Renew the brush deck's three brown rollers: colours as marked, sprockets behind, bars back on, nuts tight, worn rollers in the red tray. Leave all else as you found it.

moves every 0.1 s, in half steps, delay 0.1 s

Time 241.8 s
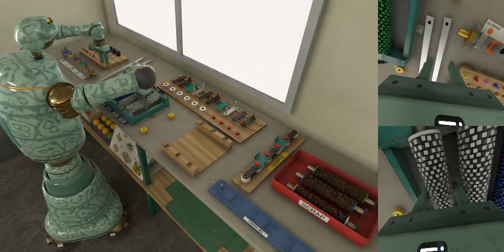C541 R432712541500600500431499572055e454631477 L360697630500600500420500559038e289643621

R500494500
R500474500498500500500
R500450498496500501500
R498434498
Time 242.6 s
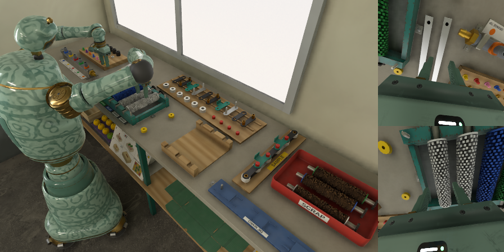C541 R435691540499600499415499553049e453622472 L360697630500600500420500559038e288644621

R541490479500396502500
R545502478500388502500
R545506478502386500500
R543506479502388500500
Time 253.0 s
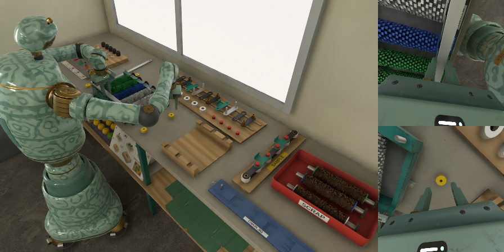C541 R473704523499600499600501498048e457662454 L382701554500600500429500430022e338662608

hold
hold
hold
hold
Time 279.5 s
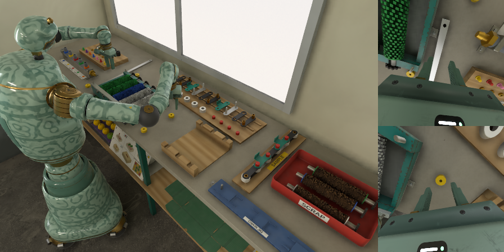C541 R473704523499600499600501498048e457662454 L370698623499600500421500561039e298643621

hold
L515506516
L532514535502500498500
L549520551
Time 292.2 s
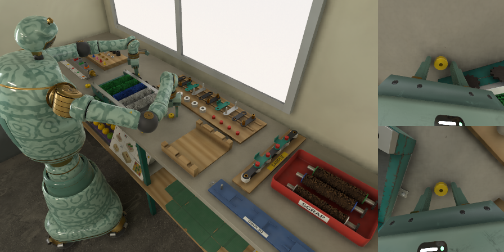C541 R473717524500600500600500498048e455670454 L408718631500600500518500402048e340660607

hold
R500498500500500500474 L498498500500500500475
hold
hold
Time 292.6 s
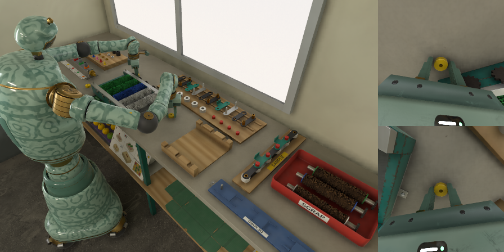C541 R473717524500600500600500498031e455670454 L408718631500600500518500402030e340660607

hold
R498494498 L500494498
R498472500 L500472498500500500491
R500446500 L498444498
R500420498 L498418500
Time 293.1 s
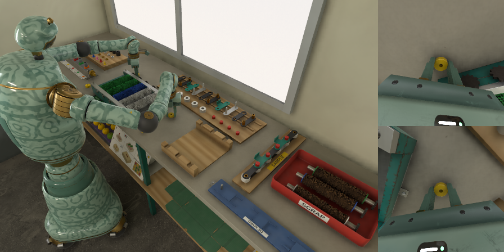C541 R473713524500600500600500498031e456666454 L408714631500600500518500402030e339657608

R498406502500498500500 L495406497
R490416524500490502500 L477418481500494500500
R477438548500482502500 L456444469500486500500
R469468572500474500500 L452476465500486500500
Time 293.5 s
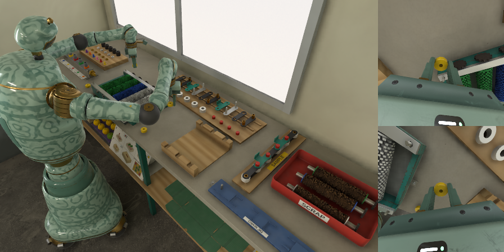C541 R471695527500600500600500504031e458657460 L405696628500600501522501402030e333649613

R464496581500470498500 L458498468498488500500
R469508570500474500500 L476506480
R476506551502480500500 L491502493
R488502526
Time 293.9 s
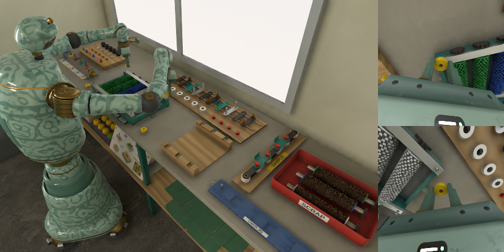C541 R464694543500600499597501523031e455658474 L398695624501600500528500404030e326650615

hold
R500498500500500500500
hold
hold
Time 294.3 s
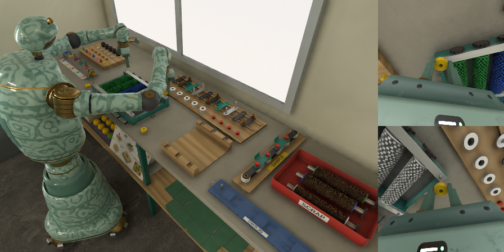C541 R464694545500600500597500526031e455658475 L398695623500600500528500404030e326650615

hold
R496504515 L483506495e485516505
R495512531 L468512491500500502500e471520509
R494516525 L475516496e481512507
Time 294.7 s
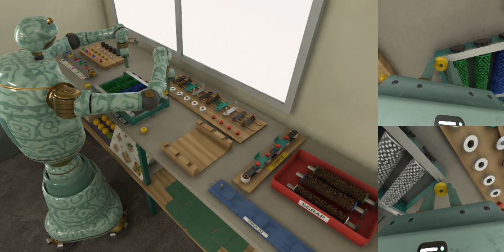C541 R463696548499600500597501526031e454659479 L394697622500600500528500404030e323652616

R497518509 L491518497
R500518498 L499518496
R499516496 L500514498
L498508500
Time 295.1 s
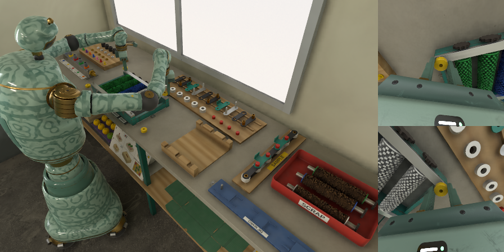C541 R463700549500600500597500526031e453661480 L393701622499600500528500404030e322654617

hold
hold
R500504500500548500500 L500504500500550498500
R500504498500598498500 L500504500500600498500
R500504498498616498500 L500504500500616500500
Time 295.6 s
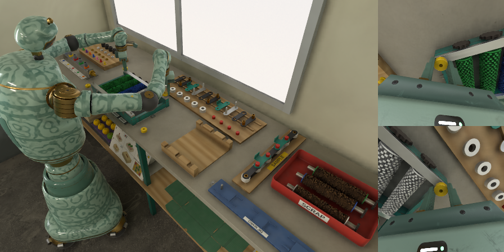C541 R463700549500600500600500502031e454659479 L393701622500600500503500400030e322653617

R500504498498620500500 L500504500500618500500
R500504498500620500500 L500504500500618500500
R500504498498620498500 L500504502500620500500
R500504498498618500500 L500504502500618500500
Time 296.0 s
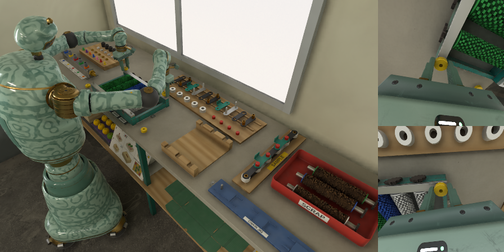C541 R463700549500600501563500423031e455654478 L393701622500600500424500435030e322648617

R500504500498618500500 L500504502500618500500
R500504498498618500500 L500504502500618500500
R502504498498618500500 L500504502500618500500
R502504498498618500500 L500504502498620500500
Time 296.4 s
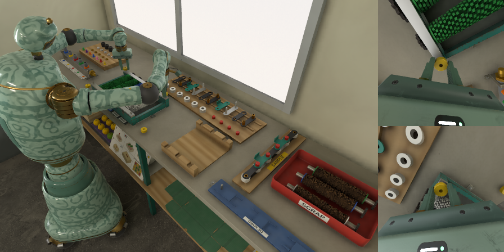C541 R463700550500600501480501402031e455648477 L393701622500600501402500518030e321644617

R502504498498620500500 L503504504498620500500
R502504498498620500500 L503504504500620498500
R502504498498618500500 L502504502500618498500
R502504498498618500500 L502504502500618498500
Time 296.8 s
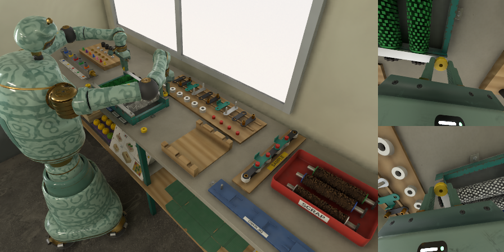C541 R463700550500600501411500455031e455643477 L393701622499600500453499588030e322640617

R502502498498620500500 L502504502500620498500
R502502498498618500500 L502504502498620498500
R502502498498620500500 L504504501498620498500
R502502498500620500500e495466505 L504504501498620498500
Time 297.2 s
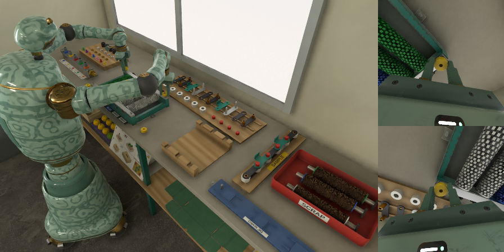C541 R463700550500600501409500542031e455637478 L393701622500600500540500592030e322637617

R502502498500618500500 L502502500500620500500
R502500498498620500500 L502500500500620500500
R502498498500618500500 L502498500498618500500
R502494498500616498500 L502496500500618500500
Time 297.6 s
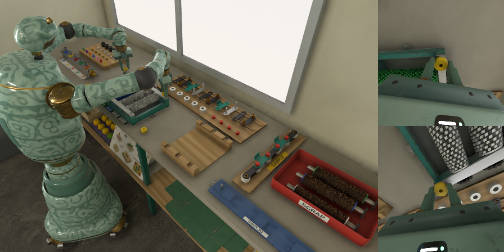C541 R463700550500600500476500597031e453631479 L393701622500600500596500526030e322635616

R502492498500610498500 L502492500500610500500
R502492498500570500500 L502492500500568500500
L500492500500524500500
R502492498500504498500
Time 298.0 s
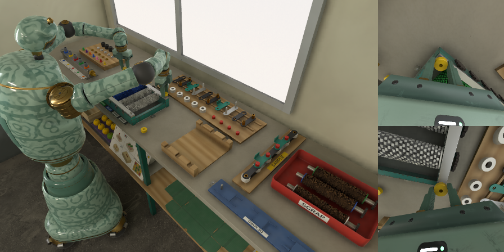C541 R463700550500600500539500592031e452627480 L393701622500600500593501463030e322633616

hold
hold
R502494498500450500510e502504498 L500494500500450500510
R502496498500400500508 L500496500500400500509
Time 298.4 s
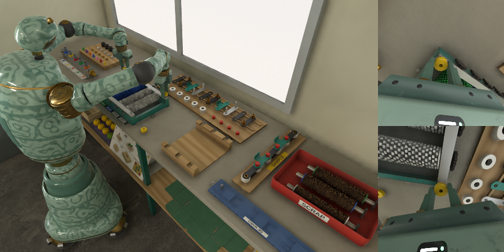C541 R463700550500600500536500593032e453627480 L393701622499600500594501467030e322634616

R500498498498380500500 L500498498500380500500
R500502500498382500500 L500502498500382500500
R500500500500384500500 L500502500500384500500
R498500500500384500500 L500498500500384500500
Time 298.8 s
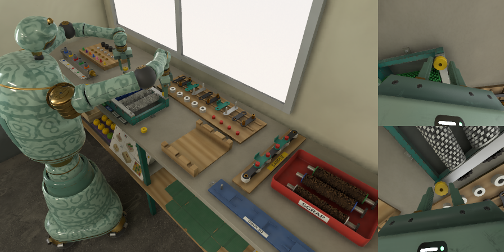C541 R463700549500600500450500586039e454634479 L393701622500600500585500552039e322636616

R498500500500382500500 L498498498500382500500
R500500500500384500500 L498500498500382500500
R498498498500384500500 L500500498500384500500
R498498498500382500500e502520498 L500498498500382500500e498520502
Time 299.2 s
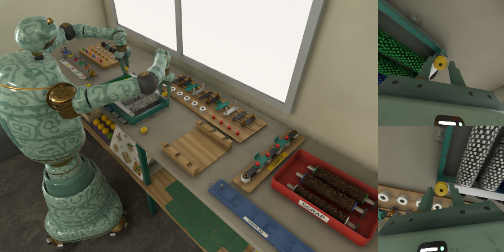C541 R463700550500600500401500515039e455641478 L393701622500600500512500599039e322638617

R498500498500384502500 L498498498500384502500
R498500500500382502500 L498500500500382502500
R500500500500382500500 L500500500502382500500
R500500500500382500500 L500500500502382500500
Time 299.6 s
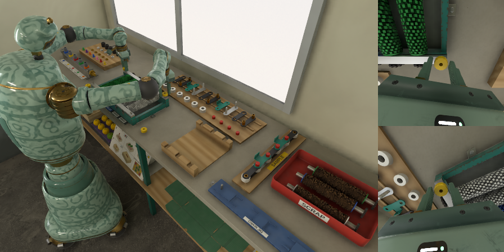C541 R463700549500600500427500432039e455646478 L393701622500600500430500572039e321642617

R498498498500382500500 L500498500500382500500
R498498498500382500500 L500498498500382500500
R498500500500384500500 L500498498500384502500
R498500500500382502500 L498500498500382502500
